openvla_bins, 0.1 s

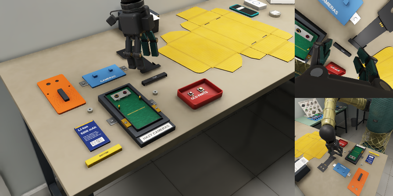R -11 -120 870, 18 82 54, 48 -55 68, 74. Base. Camera 536, 1 -77 -64

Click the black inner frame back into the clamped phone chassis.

132 124 137 128 147 143 168 128 128 128
